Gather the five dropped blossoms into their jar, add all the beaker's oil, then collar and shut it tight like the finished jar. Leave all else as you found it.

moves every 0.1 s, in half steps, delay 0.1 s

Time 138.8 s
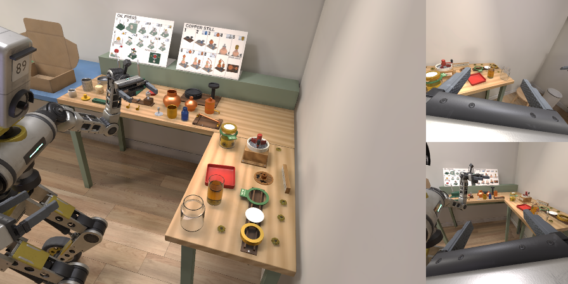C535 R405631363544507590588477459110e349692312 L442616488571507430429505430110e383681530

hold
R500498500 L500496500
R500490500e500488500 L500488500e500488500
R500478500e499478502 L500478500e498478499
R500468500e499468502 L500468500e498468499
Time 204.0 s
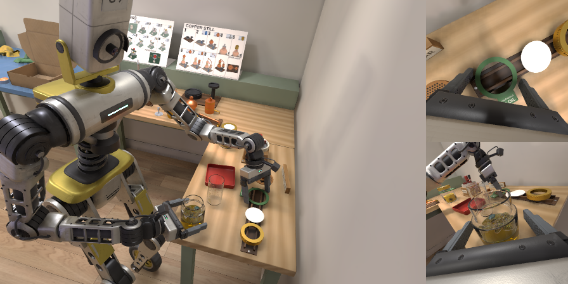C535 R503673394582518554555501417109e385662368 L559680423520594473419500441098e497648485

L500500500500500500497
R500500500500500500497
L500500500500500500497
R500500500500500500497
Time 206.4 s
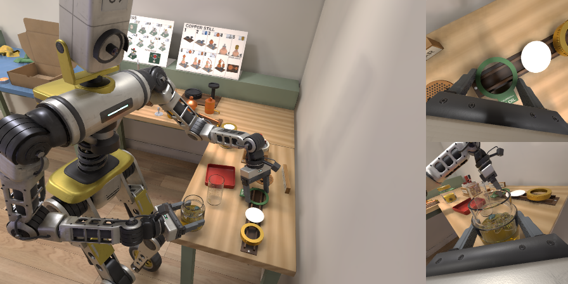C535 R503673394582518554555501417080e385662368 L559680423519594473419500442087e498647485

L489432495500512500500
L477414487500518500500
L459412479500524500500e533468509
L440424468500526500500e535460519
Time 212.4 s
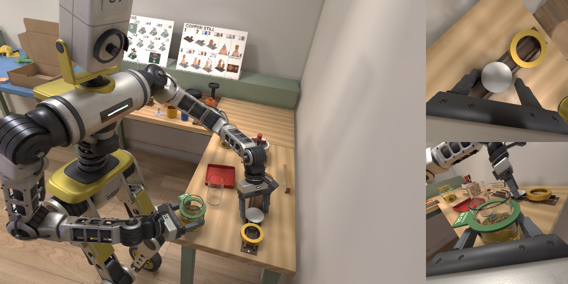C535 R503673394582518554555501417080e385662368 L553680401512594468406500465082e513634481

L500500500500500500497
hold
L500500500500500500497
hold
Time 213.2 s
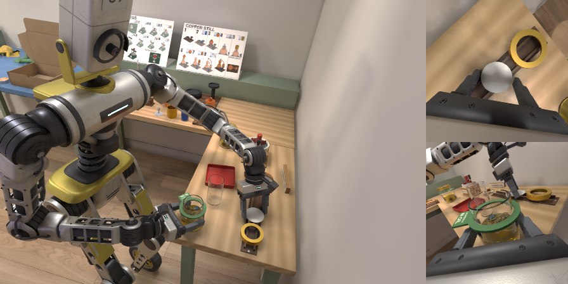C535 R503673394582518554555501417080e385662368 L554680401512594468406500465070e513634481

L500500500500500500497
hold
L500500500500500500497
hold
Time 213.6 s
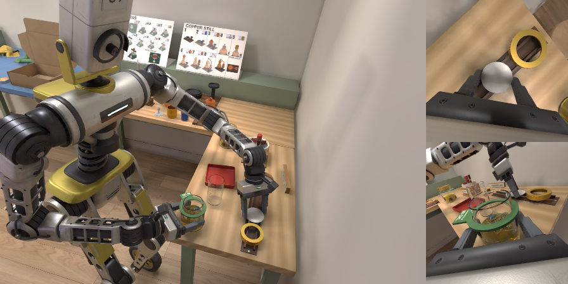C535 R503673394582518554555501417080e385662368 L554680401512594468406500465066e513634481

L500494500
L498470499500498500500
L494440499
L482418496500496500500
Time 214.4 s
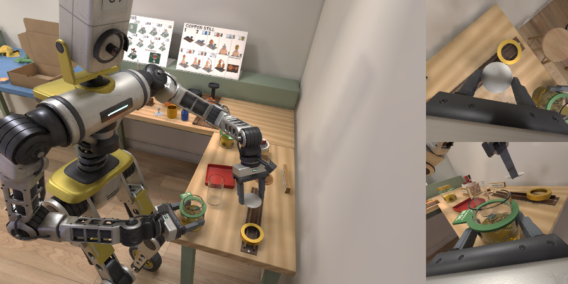C535 R503673394582518554555501417080e385662368 L543657399515594469409501459066e516629481

L401476485499492502500
L398488483502494501500
L396498482502494501500e504502473
L396504482500492500500e515484476
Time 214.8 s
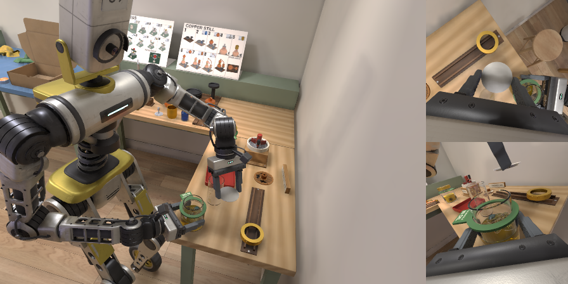C535 R503673394582518554555501417080e385662368 L518652395517594470412501453066e515631476

L401506485499492502500e518478471
L422512488499494502500e510492469
L446518492e502500477
L469514495501498503500e504496486
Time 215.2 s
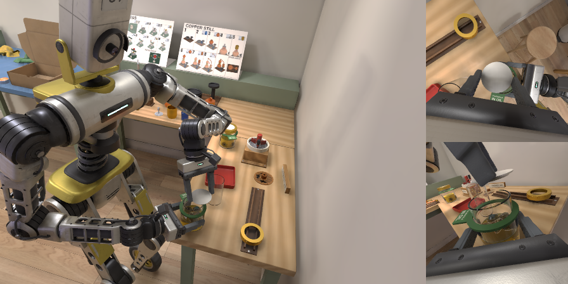C535 R503673394582518554555500417080e385662368 L502654392518594470414501449066e518629470

L487506499e506490496
L496502500500500500500e504492500
L500500500
hold
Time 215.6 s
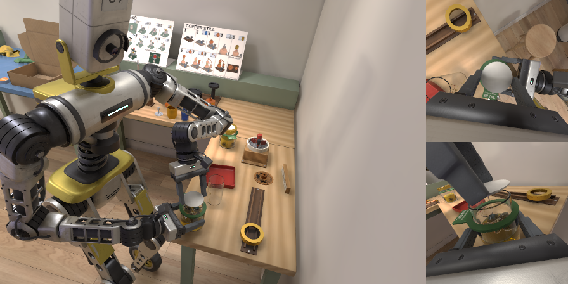C535 R503673394582518554555500417080e385662368 L499655392518594470414500449066e519628470

hold
L500508500
L500514500
L502518501
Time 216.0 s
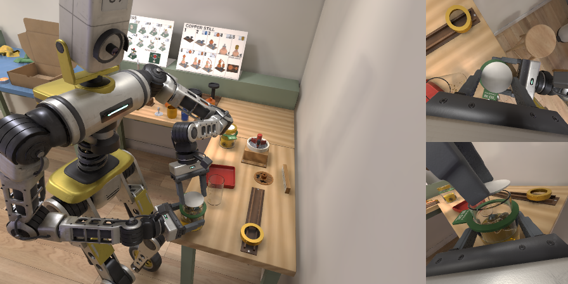C535 R503673394582518554555500417080e385662368 L499657392518594470414500449066e518628470

L502518501
L500512500
hold
hold
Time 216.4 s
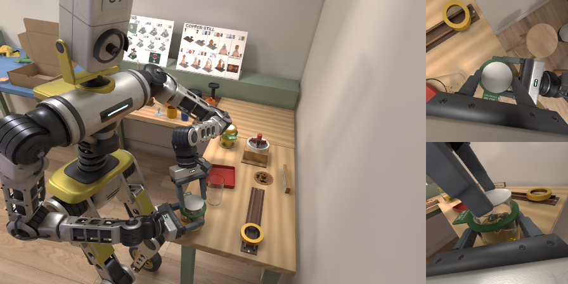C535 R503673394582518554555500417080e385662368 L499659392518594470414500449066e518629471

L500502500500500500515
hold
hold
hold
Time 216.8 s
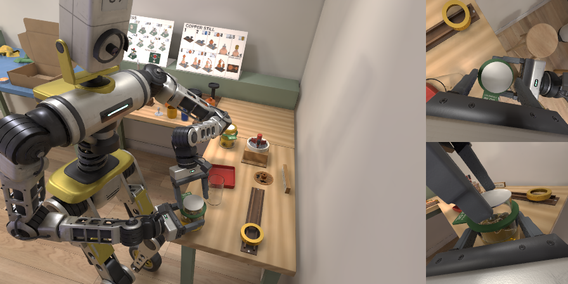C535 R503673394582518554555500417080e385662368 L499659392518594470414500449081e518629471

L505486498501496503500
L515462496505488504500
L535456492506478507503e523464475
L560470486508472511500e530446483
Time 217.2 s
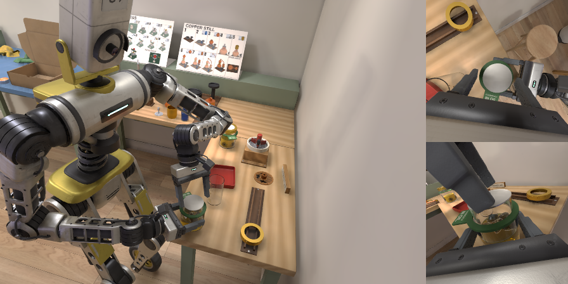C535 R503673394582518554555500417080e385662368 L502654391517595473417499444081e520625468

L577488483509468513500e522456486
L582504481509466513500
L580516480507466512504
L578524479508468511500
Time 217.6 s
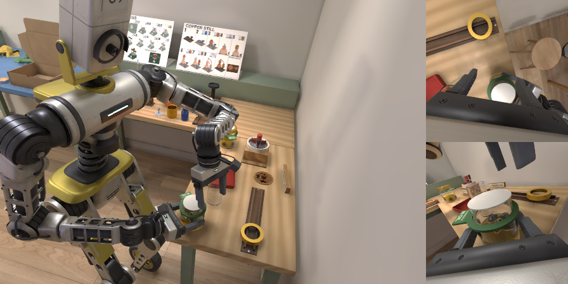C535 R503673394582518554555500417080e385662368 L518653388513598484434496425088e523619464

L577528481510468511500
L577530481510466511500
L575532482508466511500
L573536481508468511500
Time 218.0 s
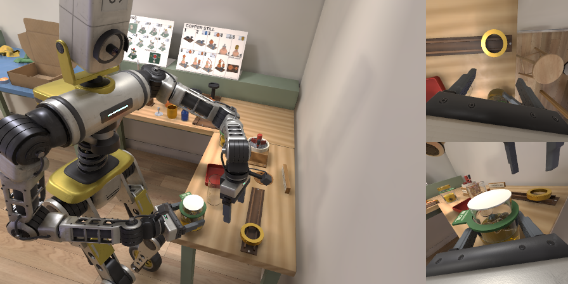C535 R503673394582518554555500417080e385662368 L536659383506600494456497410088e523618456

L563542483507472510503
L545546488506478507500
L528536493504486502500
L512518497
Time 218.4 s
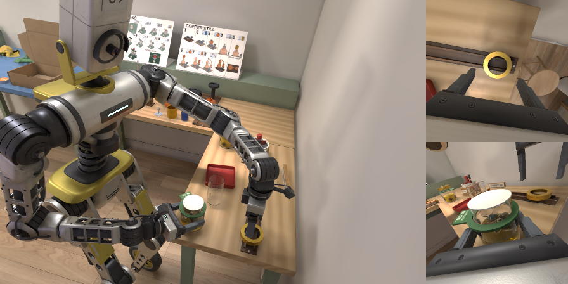C535 R503673394582518554555500417080e385662368 L548668380499600500474500403091e521618447

hold
L500500500500500500500
hold
hold
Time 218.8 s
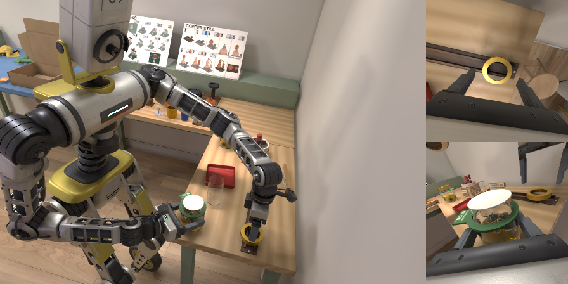C535 R503673394582518554555500417080e385662368 L548669380500600500476500403091e521618447

hold
R500500500500500500490 L500520500
R500500500500500500490 L500542500
R500500500500500500490 L498550499
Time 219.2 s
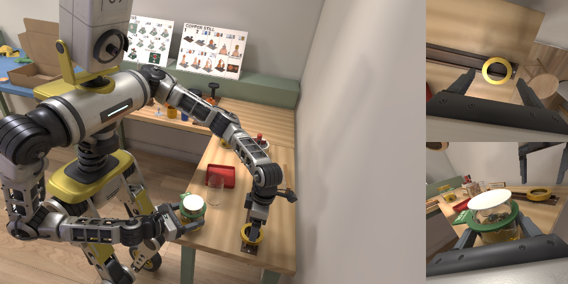C535 R503673394582518554555500417080e385662368 L549672380500600500476500403091e520619447

L498542499
L500524500
L500508500
hold
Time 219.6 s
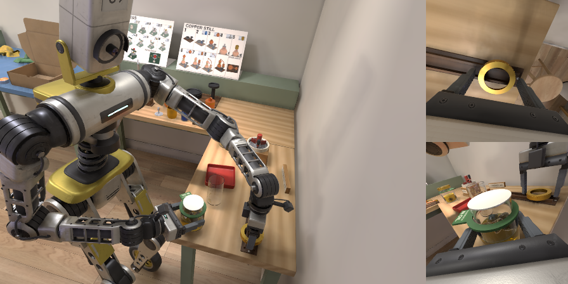C535 R503673394582518554555500417080e385662368 L548679380500600500476500403091e519621446

L500500500500500500460
L500500500500500500460
L500500500500500500460
L500500500500500500490
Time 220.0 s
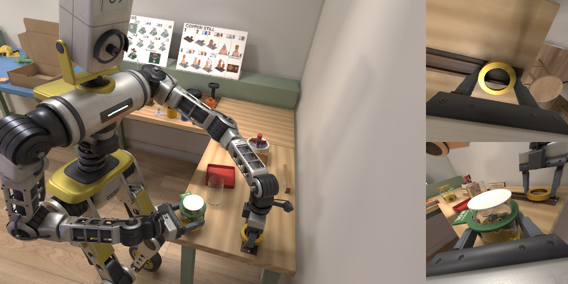C535 R503673394582518554555500417080e385662368 L548679380500600500476500403074e519621446

L500496500500498500490
L498474499500494500490
L496448500500488500500
L492434503500478500500
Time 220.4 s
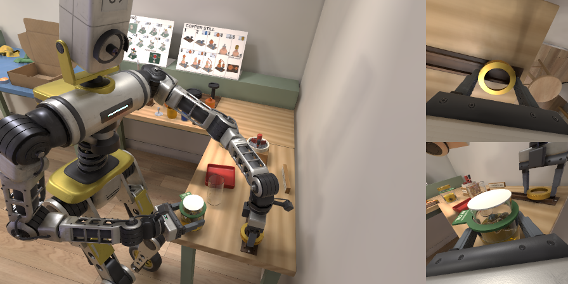C535 R503673394582518554555500417080e385662368 L548675380500600500479500402074e520620447

L484432506500468500500
L472434507500464500500
L464440510500464500500
L456448510500464500500e508490517
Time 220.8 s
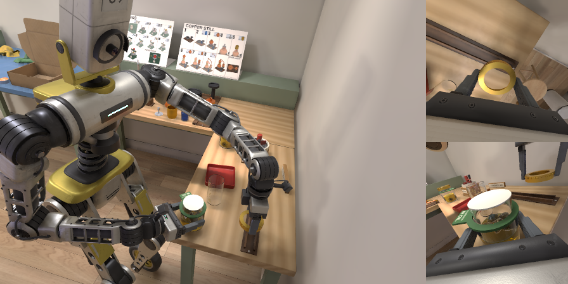C535 R503673394582518554555500417080e385662368 L543661381501600500503500400074e522617450

L446458512502464501500e510482520
L438470515502464501500e513474524
L432482517501464503500e512476526
L431490516499464502500e510478525
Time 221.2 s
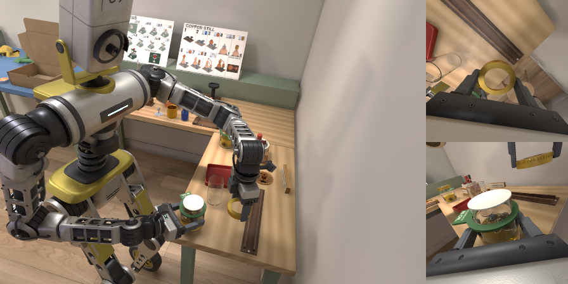C535 R503673394582518554555500417080e385662368 L531652384501600500530500405074e525612455

L431496516499464502500e509478519
L430500518501464503500e507484514
L428502517502462501500e503496508
L430504518502462501500e497512501
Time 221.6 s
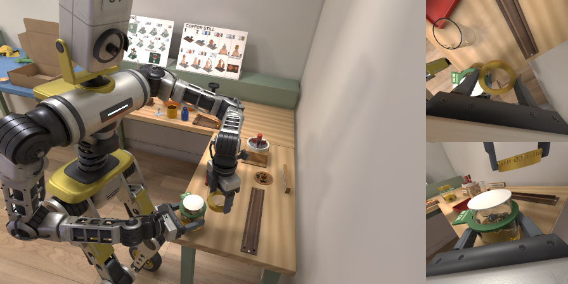C535 R503673394582518554555500417080e385662368 L515652388501600500555500416074e526609458

L432506517499464502500
L443514513499470502500
L456516510500474500500
L473512505502484501500
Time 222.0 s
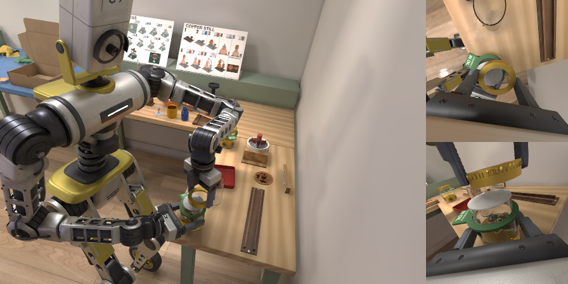C535 R503673394582518554555500417080e385662368 L502654391500600500574500433074e525614458

L489506504502494501500
L497504501
hold
hold
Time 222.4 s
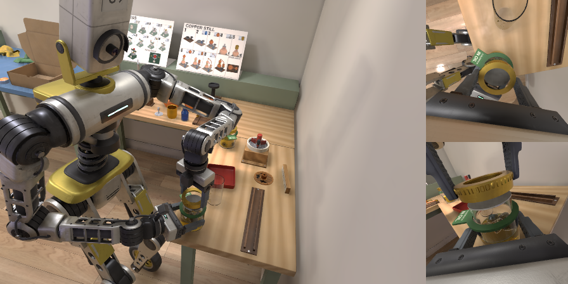C535 R503673394582518554555500417080e385662368 L499655392500600501577500437074e525614458

hold
L500506500
L500514500
L499522502
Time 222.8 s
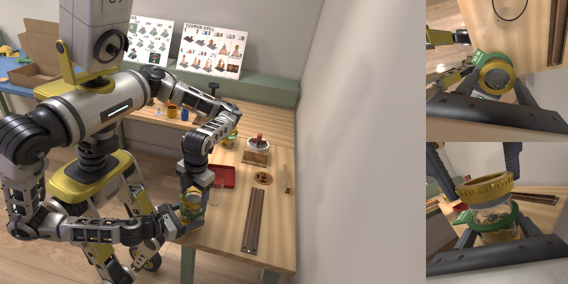C535 R503673394582518554555500417080e385662368 L499656392500600501577500437074e524615458

L500526500498506499500
L500518500498544499500
L500508500500584500500
L502504501500604500500
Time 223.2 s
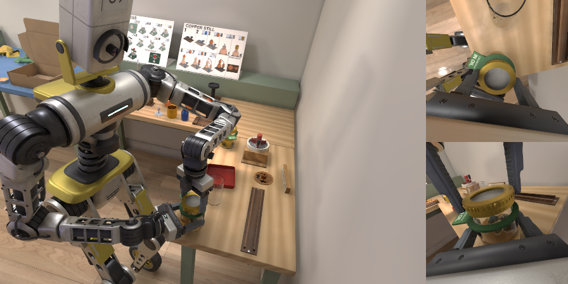C535 R503673394582518554555500416080e385662368 L499660392500600500561500421074e525615459

L502504501500608500500
L501504498500608500500
L501504498500608500500
L501504498498606499500
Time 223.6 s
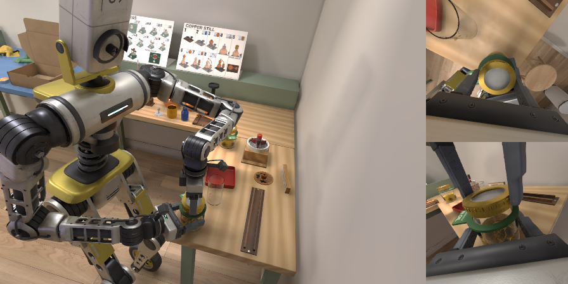C535 R503673394582518554555501416080e385662368 L499660392500600500484500401074e526611459

L501504498498606499500
L501504498498608499500
L501504498500608500500
L501504498500608500500
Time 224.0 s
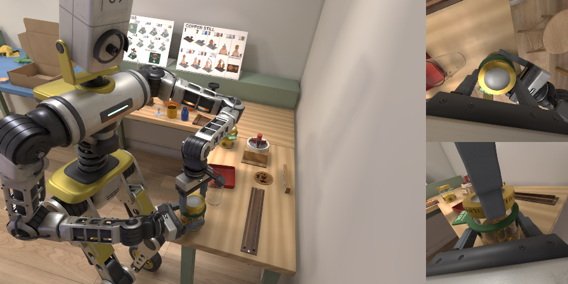C535 R503673394582518554555500416080e385662368 L499660392500600500413500452074e527608459

L499504497500608500500
L499504497499608502500
L499504497499608502500
L499504497499608502500
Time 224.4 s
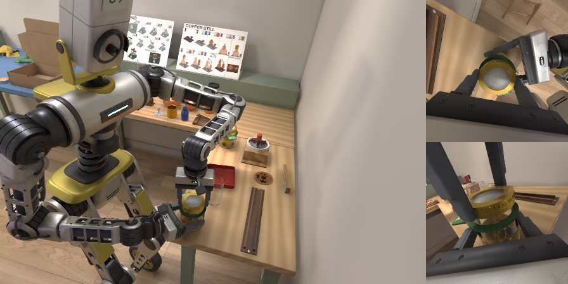C535 R503673394582518554555501416080e385662368 L499660392500600500402500521074e527605459

L499504497499608502500e503484499
L499504497499608502500
L499504497499608502500
L498504499500608500500
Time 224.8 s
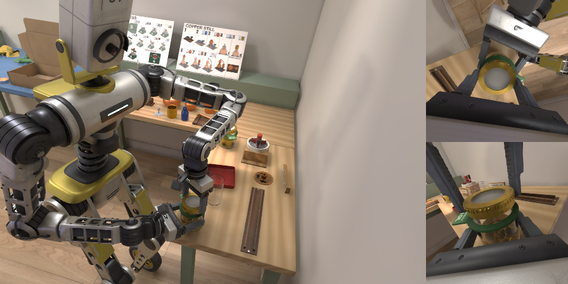C535 R503673394582518554555501416080e385662368 L499661392500600500448500585074e528601458

L498504499500608500500
L498504499500608500500
L498504499500608500500
L498504499500608500500
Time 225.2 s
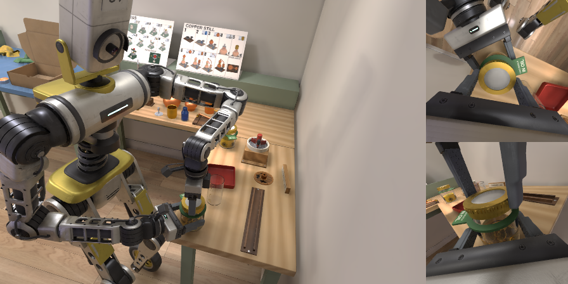C535 R503673394582518554555500416080e385662368 L499661392500600500526500597074e528599458

L498504499500608500500
L498504499500608500500
L497502501500600500500
L497502501500564500500
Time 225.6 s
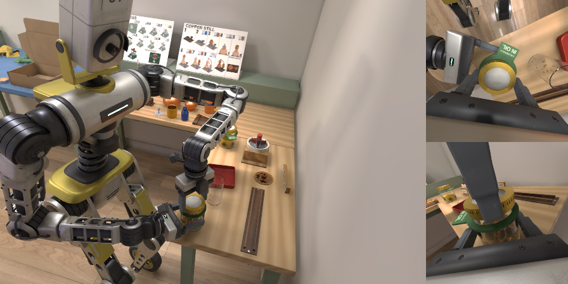C535 R503673394582518554555500416080e385662368 L499661392500600500591500540074e528597457

L499500502502524501510
hold
L500498500
hold
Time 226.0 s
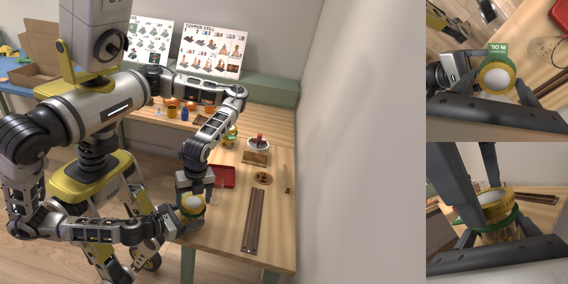C535 R502673394582518554555500417080e385662368 L499661392500600501595500530084e528597457

L501500498498492499500
L500500500498454499500
L500500500500412500500
L500500500500394500500e500502500
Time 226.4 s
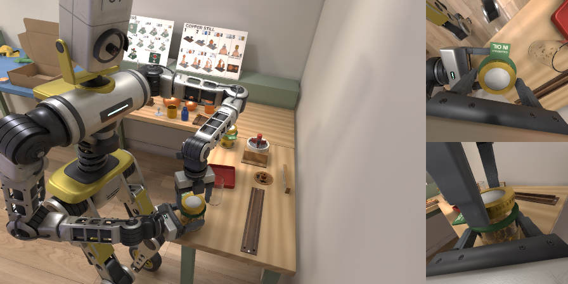C535 R502673394582518554555500417080e385662368 L499661392500600500585500553084e528598458

L500500500500392500500
L500500500500392500500
L500500500500392500500
L500500500500392500500
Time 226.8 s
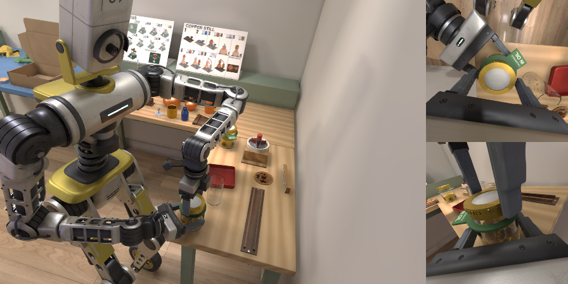C535 R502673394582518554555500417080e385662368 L499661392500600500519500598084e528599458

L501500498500398500500
L500500500500436500500
hold
hold
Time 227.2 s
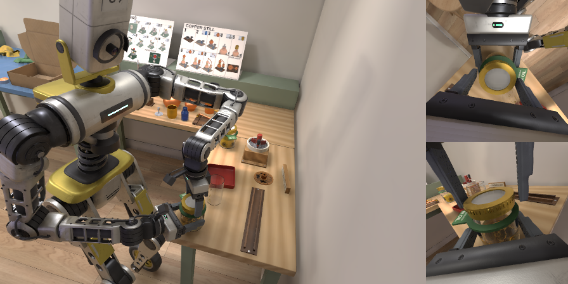C535 R502673394582518554555500417080e385662368 L499661392500600500461500592084e528601458

hold
L501500498500500500460
L501500498500500500460
L501500498500500500490
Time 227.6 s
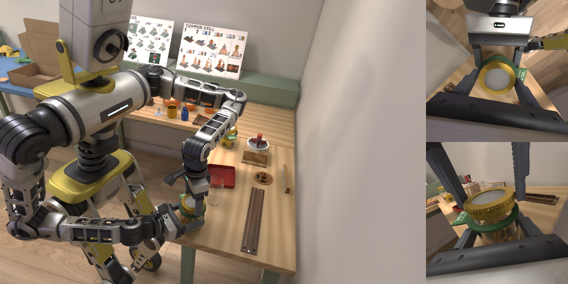C535 R503673394582518554555500417080e385662368 L499661392500600500461500592073e528601458

L500500500500500500490
L500500500500520500490
L500500500500558500500
L500500500500582500500
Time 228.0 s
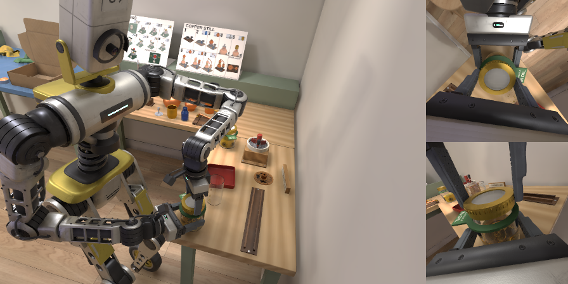C535 R503673394582518554555500416080e385662368 L499661392500600500473500596073e528600458

L500502500500590500500
L500502500500592500500
L500502500500590500500
L501502498500590500500
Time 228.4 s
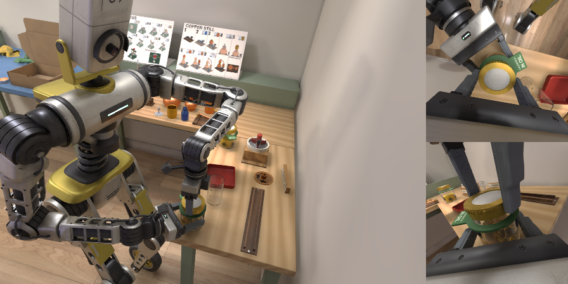C535 R503673394582518554555500416080e385662368 L499661392500600500539500592073e528599458

L501502498500590500500
L500502500500570500500
L497500501499538502500
hold
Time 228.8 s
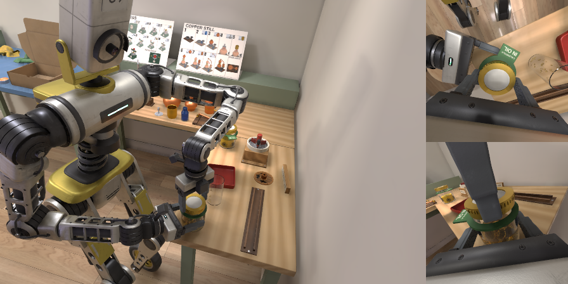C535 R503673394584518552553500415080e385662369 L499661392500600500581500559074e528597458

L499500497500506500500
hold
hold
L498500499500530500500
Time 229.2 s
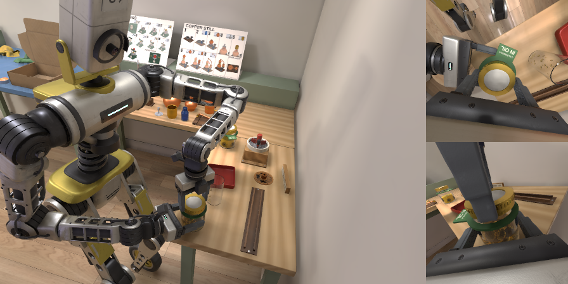C535 R503673394583517552553500415079e385662368 L499661392500600501582500557073e528597457

L498500499500552500500
L498500499499538502500
L498500499499516502500
L498500499500510500500
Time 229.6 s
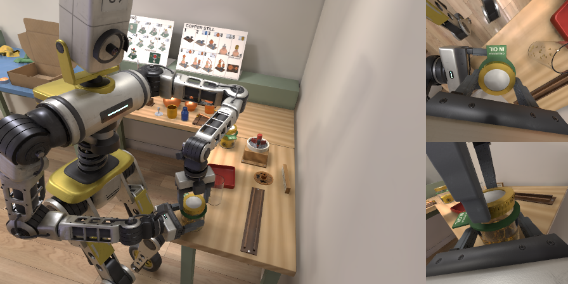C535 R503673394584518551552500415079e384662369 L499661392500600501593500538073e528597457

hold
R497500505500492500528 L498500499500508500519
hold
hold
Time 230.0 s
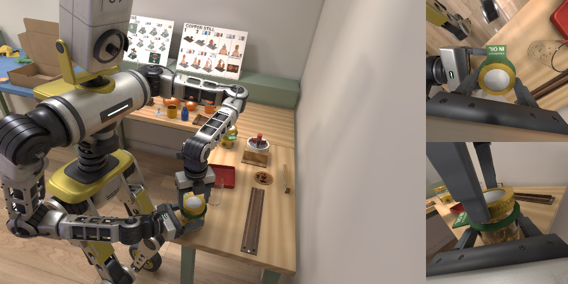C535 R502673394584518552553500415102e385662369 L499661392500600501593500536092e528597457

hold
R499500497 L500496500
R484500488 L500474500
R465500477 L500448500
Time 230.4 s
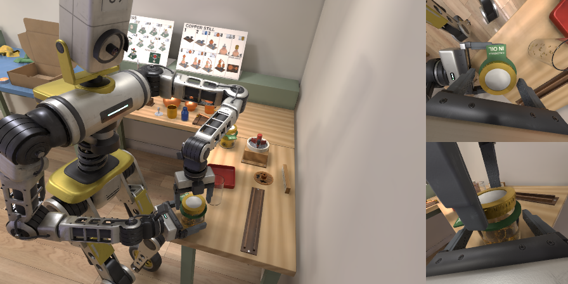C535 R502673394582518554555500416107e384662367 L499660392500600501594500534092e529596457

R445500466 L500424500
R436498457 L500412500
R433488455 L500420500e500450504
R437478460e441468479 L500442500
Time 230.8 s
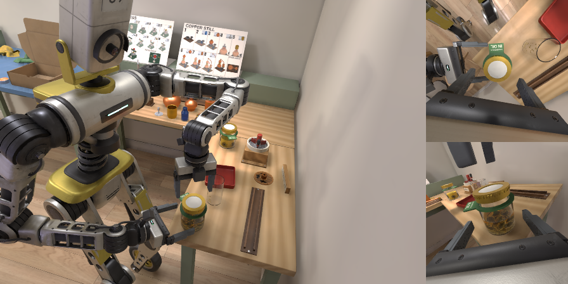C535 R490673386582518554555500416107e371657361 L499643392500600501594500534092e529586457

R451476468 L500470500500500500500
R466482478 L500492500
R484492488
L500500500
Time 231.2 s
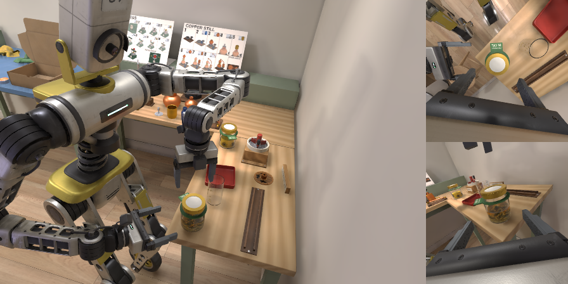C535 R480668379582518554555500416107e363652358 L499637392500600500594500534092e529583458

R500498500
hold
hold
hold
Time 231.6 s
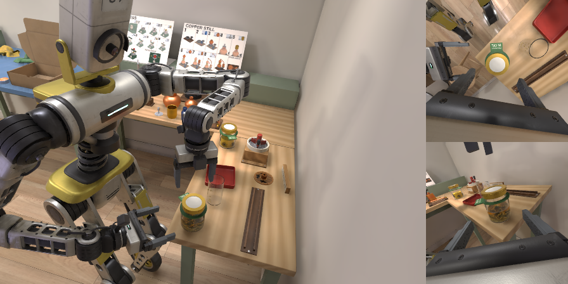C535 R479668379582518554555500416107e363652358 L499637392500600500594500534092e529583458

hold
hold
hold
hold
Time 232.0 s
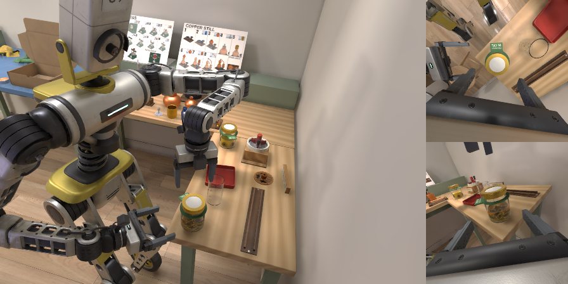C535 R479668379582518554555500416107e363652358 L499637392500600500594500534092e529583458

hold
hold
hold
hold
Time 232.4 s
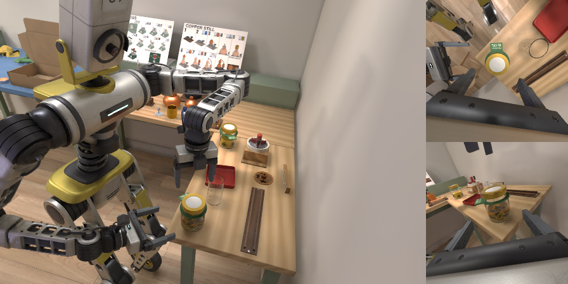C535 R480668379582518554555500416107e363652358 L499637392500600500594500534092e529583458

hold
hold
hold
hold
